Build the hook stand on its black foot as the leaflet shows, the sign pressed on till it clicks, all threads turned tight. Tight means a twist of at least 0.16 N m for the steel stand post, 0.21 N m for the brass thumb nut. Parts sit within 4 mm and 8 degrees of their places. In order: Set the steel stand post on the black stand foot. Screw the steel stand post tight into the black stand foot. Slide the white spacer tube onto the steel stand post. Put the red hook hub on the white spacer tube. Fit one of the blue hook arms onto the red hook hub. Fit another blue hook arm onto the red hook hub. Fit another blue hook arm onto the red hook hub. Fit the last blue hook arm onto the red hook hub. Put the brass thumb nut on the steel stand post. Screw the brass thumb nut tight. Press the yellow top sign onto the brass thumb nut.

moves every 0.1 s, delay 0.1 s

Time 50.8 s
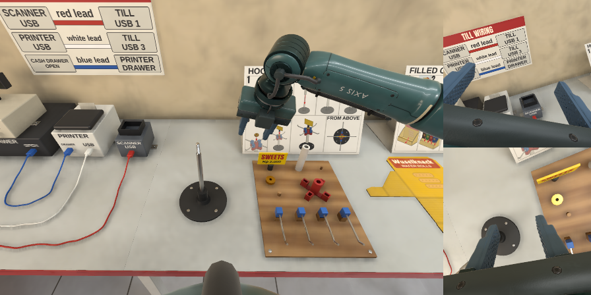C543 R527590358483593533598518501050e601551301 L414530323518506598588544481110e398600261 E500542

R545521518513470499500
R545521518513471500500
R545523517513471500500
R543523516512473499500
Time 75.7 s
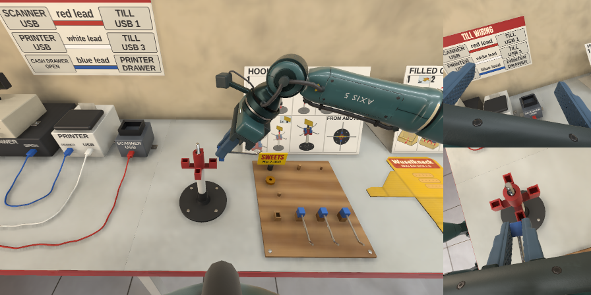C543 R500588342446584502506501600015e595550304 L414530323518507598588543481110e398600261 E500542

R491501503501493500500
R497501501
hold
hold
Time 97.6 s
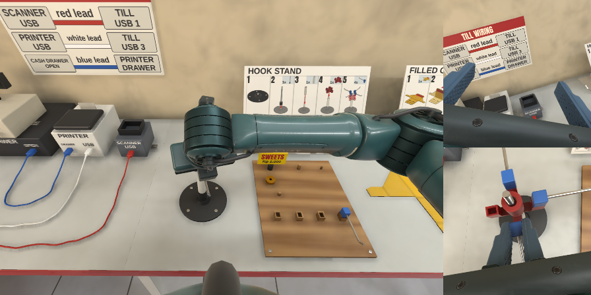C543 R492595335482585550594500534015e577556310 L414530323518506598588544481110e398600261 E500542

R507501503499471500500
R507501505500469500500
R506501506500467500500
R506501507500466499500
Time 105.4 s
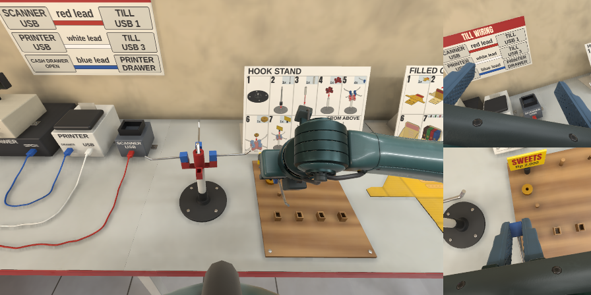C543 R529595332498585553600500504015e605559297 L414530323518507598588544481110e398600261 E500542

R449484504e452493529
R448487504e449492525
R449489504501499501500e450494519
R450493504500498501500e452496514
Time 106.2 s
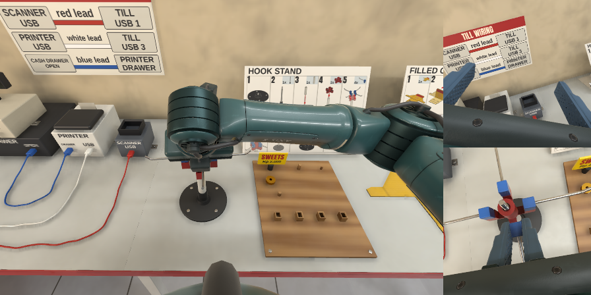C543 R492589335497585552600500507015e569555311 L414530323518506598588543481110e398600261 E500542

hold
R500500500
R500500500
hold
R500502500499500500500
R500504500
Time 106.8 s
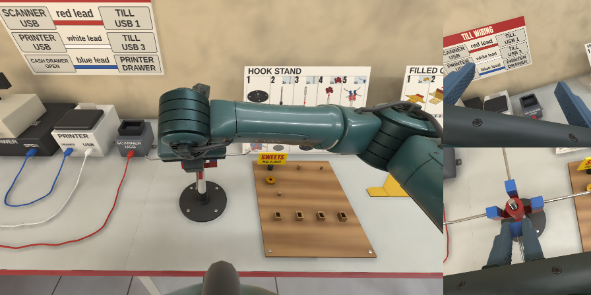C543 R490589335496585553600500507015e566555311 L414530323518506598588544481110e398600261 E500542

R500505500
R500506500
R500505500500500501500
R500505500
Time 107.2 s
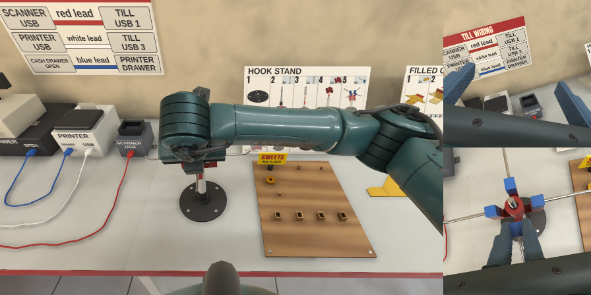C543 R490591335496585552600500507015e567556311 L414530323518506598588543481110e398600261 E500542

R500505500
R500505500
R500505500
R500505500
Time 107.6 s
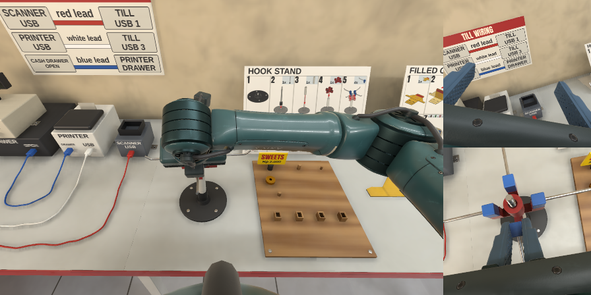C543 R490593335496585552600501507015e567557311 L414530323518506598588543481110e398600261 E500542

R500505500
R501505500
hold
R500501499
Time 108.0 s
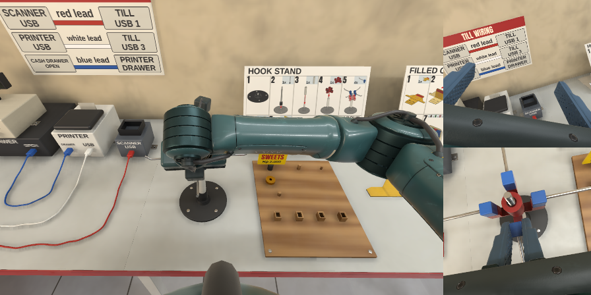C543 R490596335496585552600501507015e567559311 L414530323518506598588543481110e398600261 E500542

hold
hold
hold
hold
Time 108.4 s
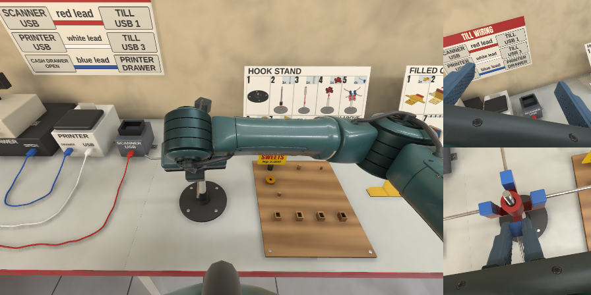C543 R490596335496585552600501507015e567559311 L414530323518506598588544481110e398600261 E500542

hold
hold
R500500500500500500511
hold
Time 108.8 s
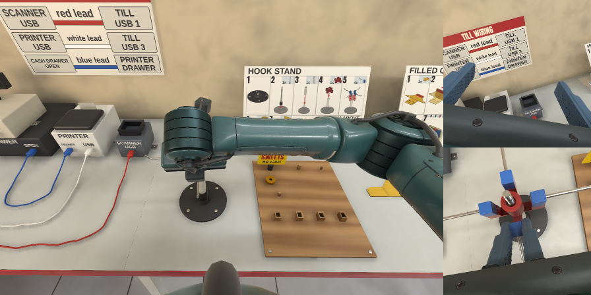C543 R490596335496585552600501507015e567559311 L414530323518506598588543481110e398600261 E500542

hold
hold
hold
hold
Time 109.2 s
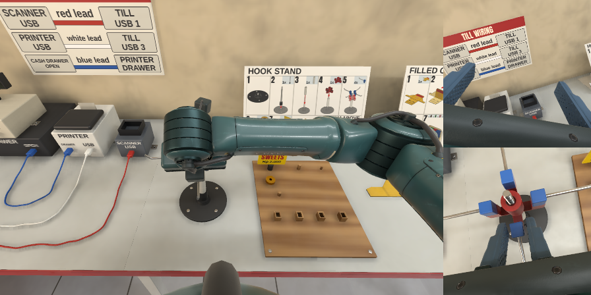C543 R490596335496585552600501507026e567559311 L414530323518506598588543481110e398600261 E500542

R500490498500500500526
R503479496
R515473501497499499500
R529473510494498498500e527479499
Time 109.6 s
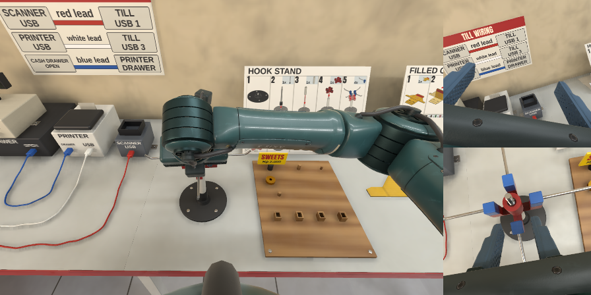C543 R493588334496586551600500508047e569555311 L414530323518506598588543481110e398600261 E500542

R539478519493497498500e538475496
R544485523492496498500e542483492
R547488525491496498500
R547490526490496498500
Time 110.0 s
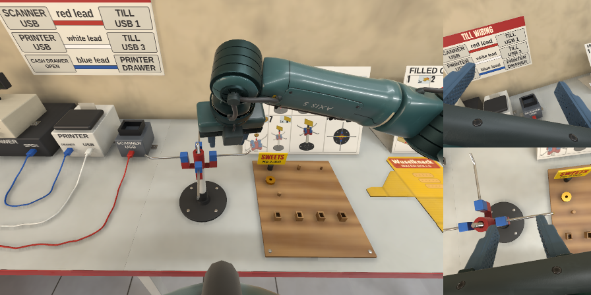C543 R511581343495591540599499514052e586548308 L414530323518506598588544481110e398600261 E500542

R548496526490496497500
R547504525489495497500
R543519522489495497500
R536534518489495497500
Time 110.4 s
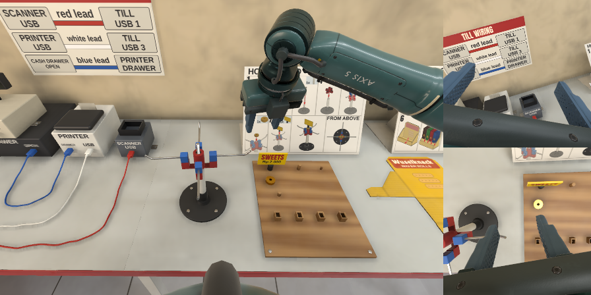C543 R531583354496597525598499521052e596548304 L414530323518506598588543481110e398600261 E500542

R528545513489495497500
R520550508490495498500
R514554504491495498500
R509554502493496498500
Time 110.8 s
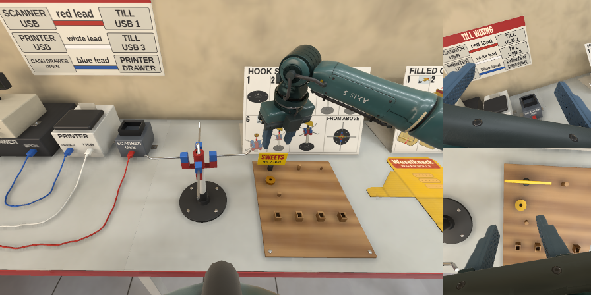C543 R540601358497599511596500528052e598554303 L414530323518506598588543481110e398600261 E500542

R505551501494497498500
R503547500495497499500
R501537499496498499500
R500526500497499499500
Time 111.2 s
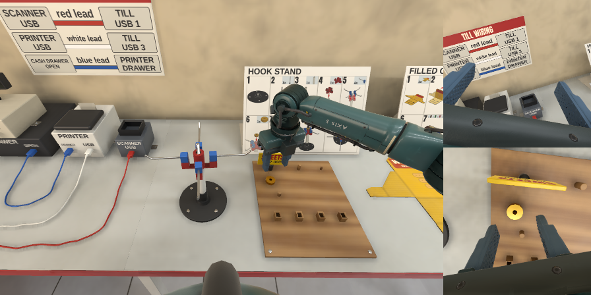C543 R542624358499600501595500532052e593565302 L414530323518507598588544481110e398600261 E500542

R500514500
hold
hold
hold
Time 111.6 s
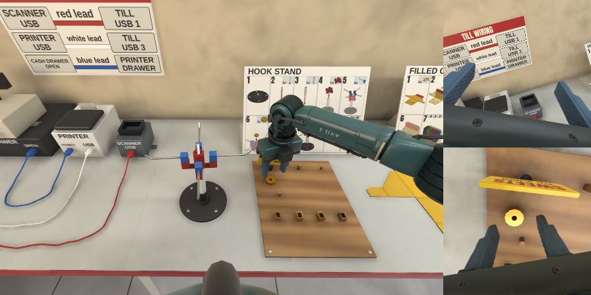C543 R542627358500600500595500533052e592566303 L414530323518506598588544481110e398600261 E500542

R498506499501499501490
R496513499501499502500
R497518499
R498518500
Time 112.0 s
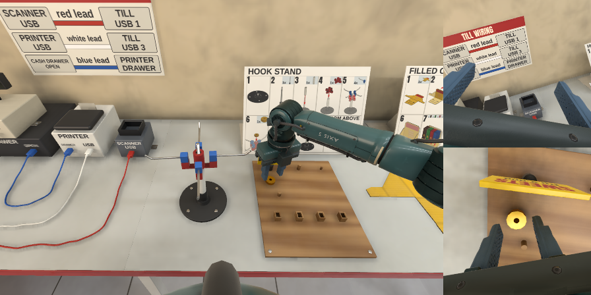C543 R541632358498600500594501533042e592568302 L414530323518506598588544481110e398600261 E500542

R499516500
R500511500
hold
R500502500
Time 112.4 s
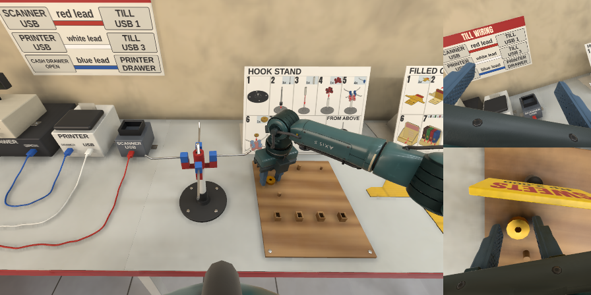C543 R541637358498600500594501533042e591570302 L414530323518506598588543481110e398600261 E500542

R500500500500500500460
R500500500500500500460
R500500500500500500460
hold
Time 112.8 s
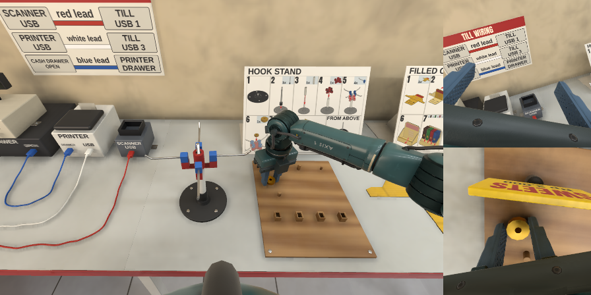C543 R541637358498600501594501533027e591570302 L414530323518506598588544481110e398600261 E500542

hold
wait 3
R501490500
R501478500500499500500
R499464500500498500500
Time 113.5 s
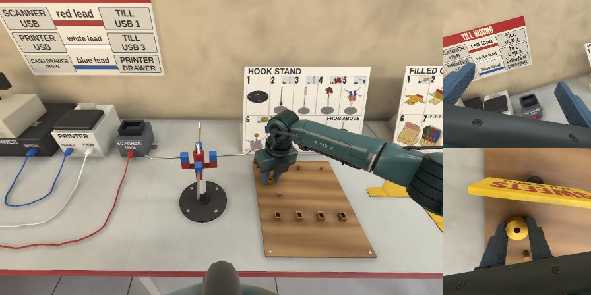C543 R541636358498600500594501533027e591570302 L414530323518506598588543481110e398600261 E500542

R497456499500496500500
R495450498500492500500
R493449497500487500500
R488449497500481500500
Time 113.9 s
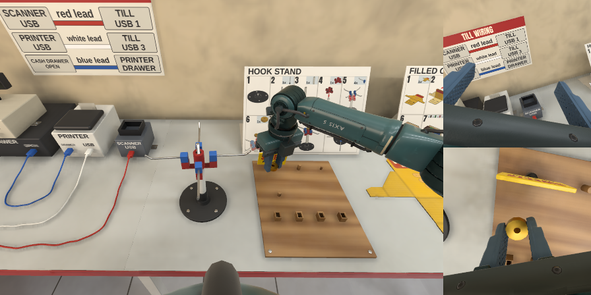C543 R540618358498600501592501540027e594562303 L414530323518506598588544481110e398600261 E500542

R484452495499476500500
R481456494499472500500
R479462494500470500500
R478469494500468500500
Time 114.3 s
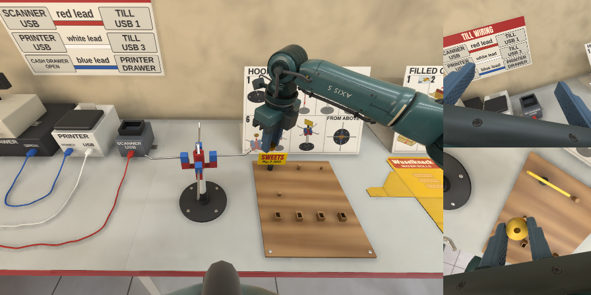C543 R533595355498600500568501573027e590551307 L414530323518506598588543481110e398600261 E500542

R478473494500468500500
R479477494500468500500
R478481493500467500500
R479484494500467500500e485487504
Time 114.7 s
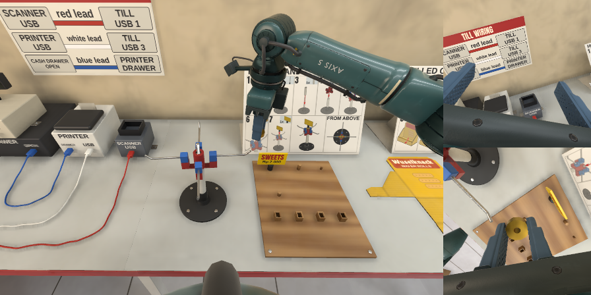C543 R524585353497600500532501595027e585546309 L414530323518506598588543481110e398600261 E500542

R480486494500467500500e485482504
R481488495500467500500e486485503
R482490494500467500500
R482492494500467500500
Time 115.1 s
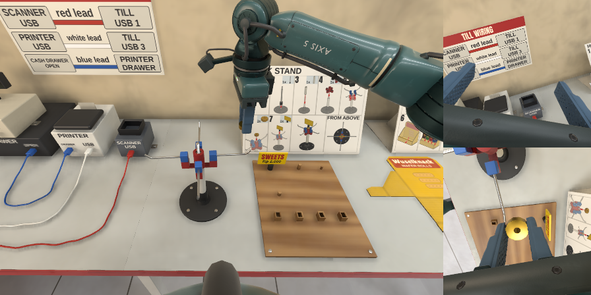C543 R515578350497600499477500597027e577539310 L414530323518506598588544481110e398600261 E500542

R482493495500467500500
R482494495500467500500
R483495495500467500500
R483496495500467500500e488492500
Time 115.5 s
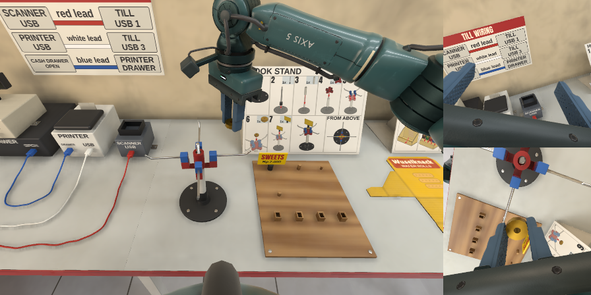C543 R507575347498600499433499575027e571538311 L414530323518506598588543481110e398600261 E500542

R483497495500467501500e489490500
R484498495500467501500e487493501
R484498495500467500500
R485500496500467500500
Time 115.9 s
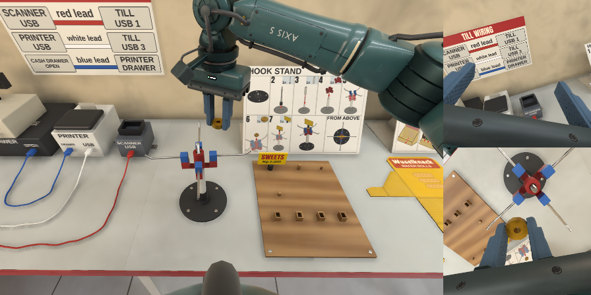C543 R499574345497600498406498533027e565534311 L414530323518506598588544481110e398600261 E500542

R485500496500468500500
R486501496500469500500
R487501496500472500500
R489501496500477501500
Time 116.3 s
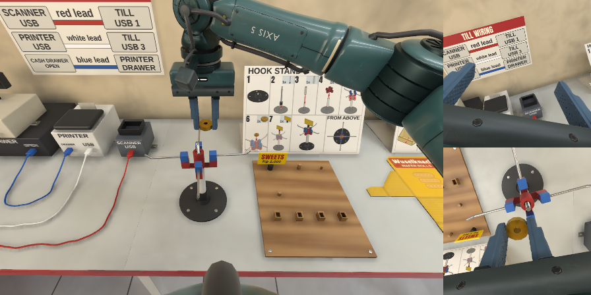C543 R493574343498600498401498487027e560534312 L414530323518506598588543481110e398600261 E500542

R492501497500482501500
R496500499500490500500
hold
hold
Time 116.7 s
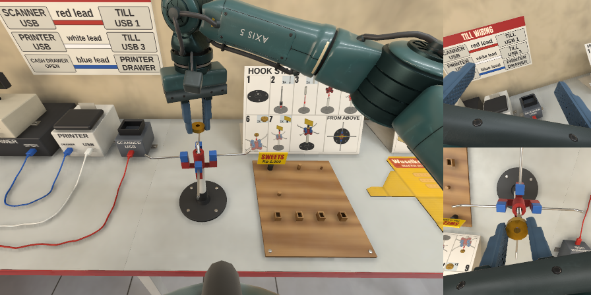C543 R490574342498600497406497466027e558535312 L414530323518506598588544481110e398600261 E500542

hold
R499508499
R498516499501500500500
R498519499501500499500
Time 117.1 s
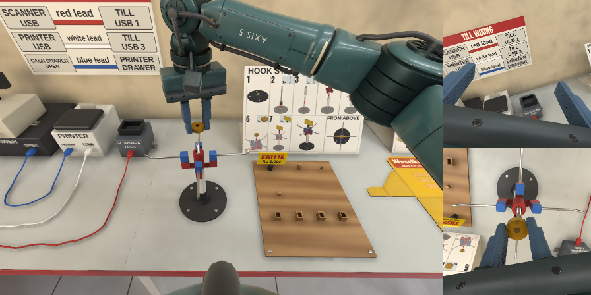C543 R490576342498600498406497466027e558536312 L414530323518506598588544481110e398600261 E500542

R498515500
R498509500
hold
hold
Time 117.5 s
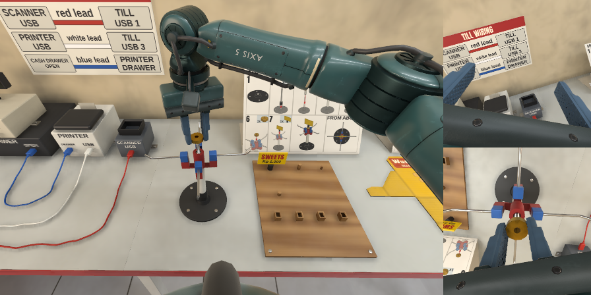C543 R489582342499600498406498466027e558538312 L414530323518506598588543481110e398600261 E500542

hold
R500501499
R500503499
R500505500
R500505500
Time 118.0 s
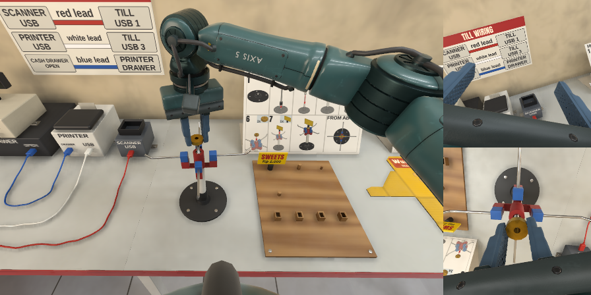C543 R489583342499600499406498466027e558539312 L414530323518506598588544481110e398600261 E500542

R500506500
R500505500
R500505500
R500505500
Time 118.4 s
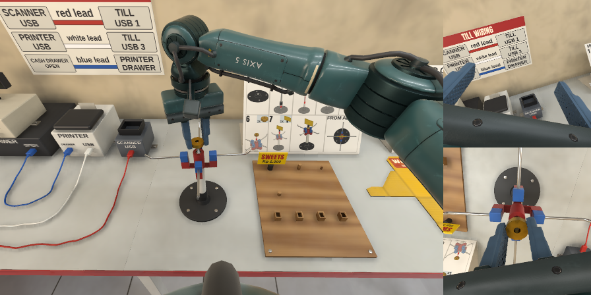C543 R489585342499600498406498466027e558540312 L414530323518506598588543481110e398600261 E500542

R500505500
R500505500
R500505500
R500505499
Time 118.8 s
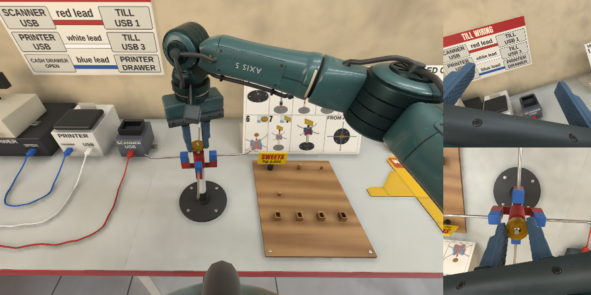C543 R489587342499600498406498466027e558541312 L414530323518506598588543481110e398600261 E500542

R499505499
R499505499
R500500500
R499500500
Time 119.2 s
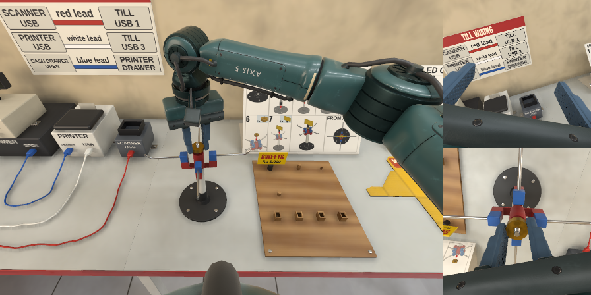C543 R489588342499600499406498466027e558542312 L414530323518506598588544481110e398600261 E500542

hold
hold
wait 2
R499500499500503500500
R499500499500522500500
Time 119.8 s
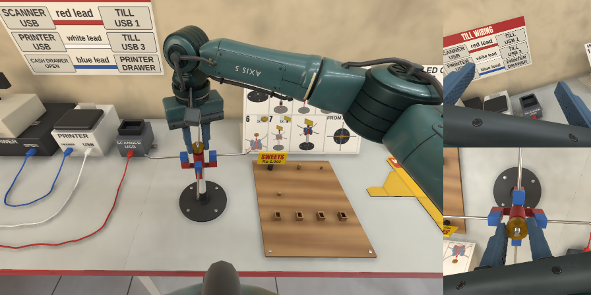C543 R489588342499600499405499468027e558542312 L414530323518506598588544481110e398600261 E500542

R499500499500542500500
R500500499500552500500
R500500499500555499500
R500500499500555499500
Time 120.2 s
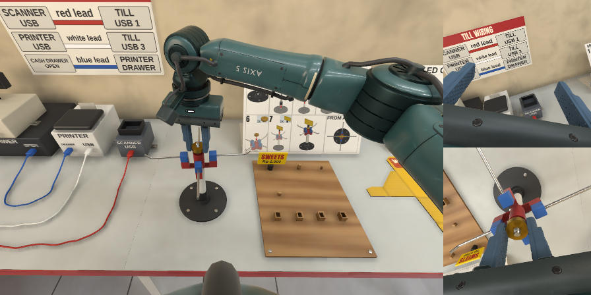C543 R489588342499600498407499536027e559542312 L414530323518506598588544481110e398600261 E500542

R500500499500555499500
R500500499500555499500
R500500499500555499500
R500500499500555499500
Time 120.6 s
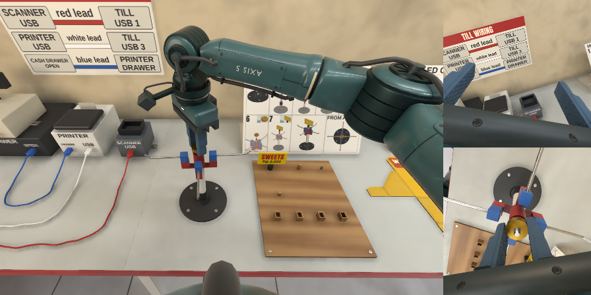C543 R489588342498600499463501593027e559541312 L414530323518506598588544481110e398600261 E500542

R500500499500554499500
R500500499499555499500
R500500499499554499500
R500500499500554499500
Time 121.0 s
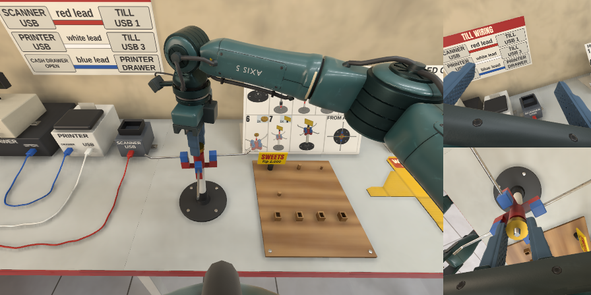C543 R489588342499600499541502591027e559541312 L414530323518506598588544481110e398600261 E500542

R500500499500555499500
R500500499500555499500
R500500499500554499500
R500500499500555499500
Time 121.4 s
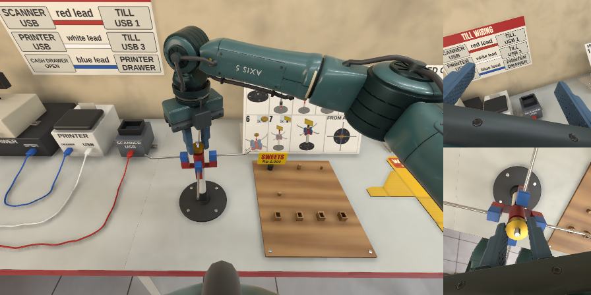C543 R489588342499600499594502533027e559541312 L414530323518506598588544481110e398600261 E500542

R500500499500555499500
R500500499500554499500
R500500499500554499500
R500500499499554499500
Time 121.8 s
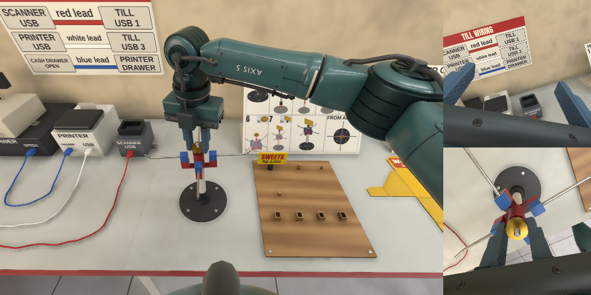C543 R489588342498600499588501453027e559540312 L414530323518506598588544481110e398600261 E500542

R500500499499554499500
R500500499500555499500
R500500499500551499500
R500500499499531499500
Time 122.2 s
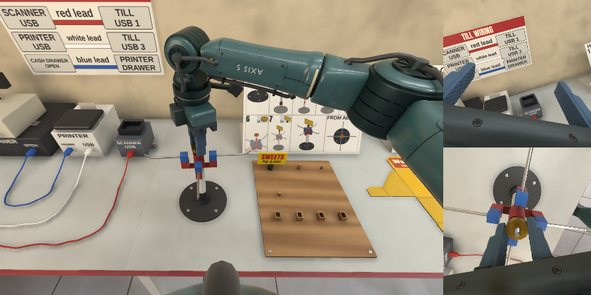C543 R490588342498600499529499404027e559540312 L414530323518506598588544481110e398600261 E500542

R500500499499512499500
hold
hold
R500500499499500500510
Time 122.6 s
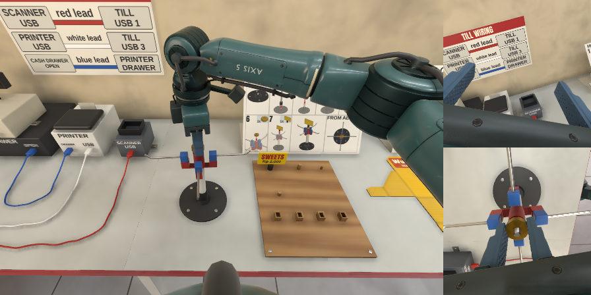C543 R490588342499600499519499402027e559540312 L414530323518506598588544481110e398600261 E500542

hold
hold
hold
R500500500500496499500
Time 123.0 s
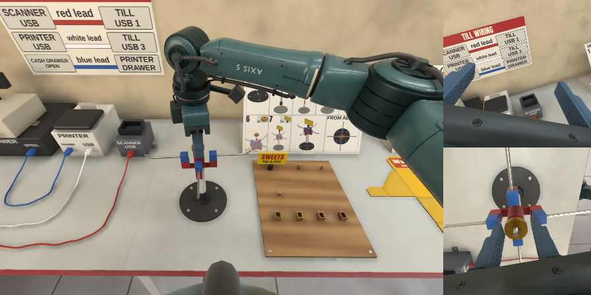C543 R490588342499600498519498402037e559540312 L414530323518506598588543481110e398600261 E500542

R500500500500478500500
R500500500500458500500
R500500500500449500500
R500500500500447500500
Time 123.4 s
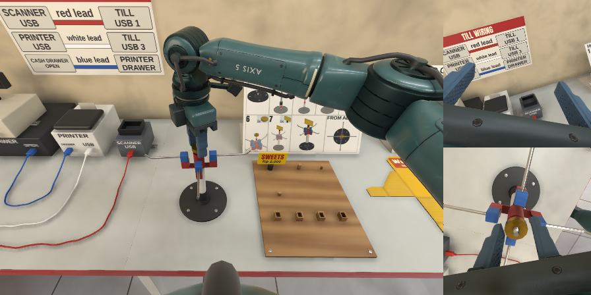C543 R489588342499600498557499418037e559540312 L414530323518506598588544481110e398600261 E500542

R500500500500448501500
R500500500499448501500
R500500500499447500500
R500500500500448500500
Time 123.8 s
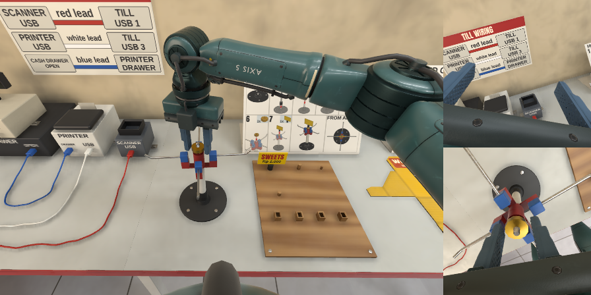C543 R489588342499600498600501492037e558540312 L414530323518506598588544481110e398600261 E500542

R500500500500448501500
R500500500500447501500
R500500500500447501500
R500500500500448500500
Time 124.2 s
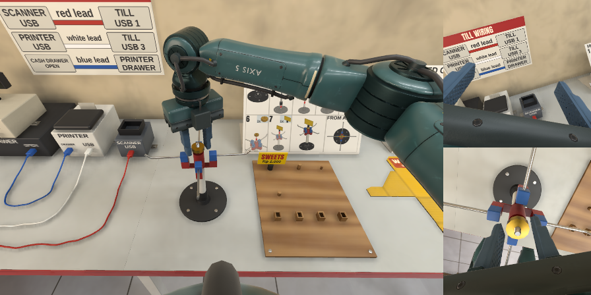C543 R489589342499600498576502565037e559541312 L414530323518506598588543481110e398600261 E500542

R500500500500448500500
R500500500500447500500
R500500500499447501500
R500500500499448501500
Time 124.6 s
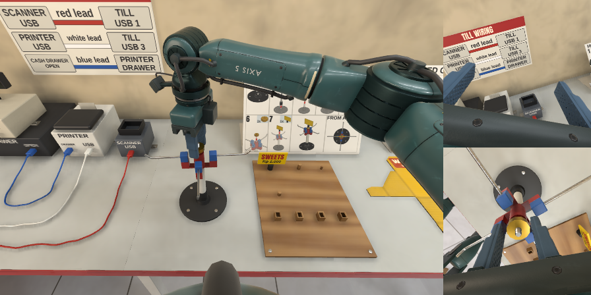C543 R489589342499600498508502600037e559541312 L414530323518506598588543481110e398600261 E500542

R500500500500448500500
R500500500500447500500
R500500500500447500500
R500500500499447501500
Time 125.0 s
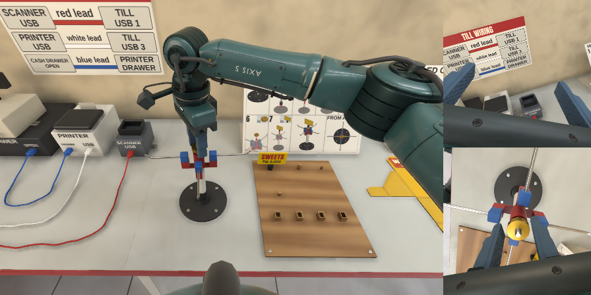C543 R490589342499600498443501582037e559541312 L414530323518506598588543481110e398600261 E500542

R500500500499447501500
R500500500500448500500
R500500500500447500500
R500500500500448500500
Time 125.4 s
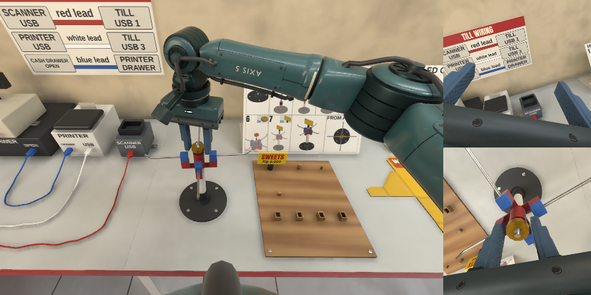C543 R490589342499600498400499508037e558541312 L414530323518506598588543481110e398600261 E500542

R500500500500448501500
R500500500500447501500
R500500500500447500500
R500500500500451500500
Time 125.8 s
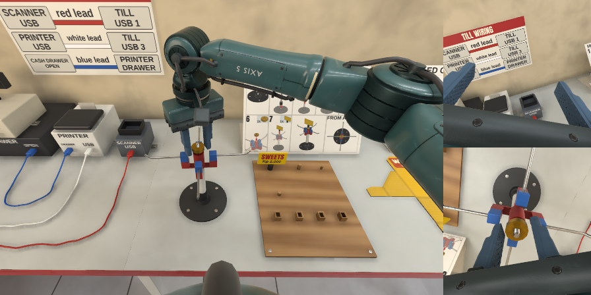C543 R489588342499600499423498436037e559541312 L414530323518506598588544481110e398600261 E500542

R500500500500469500500
R500500500500488500500
hold
R500500500500500500463
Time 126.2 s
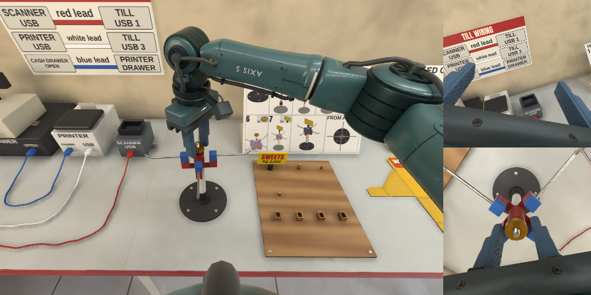C543 R489588342499600499445498417037e559541312 L414530323518506598588544481110e398600261 E500542

hold
hold
hold
hold
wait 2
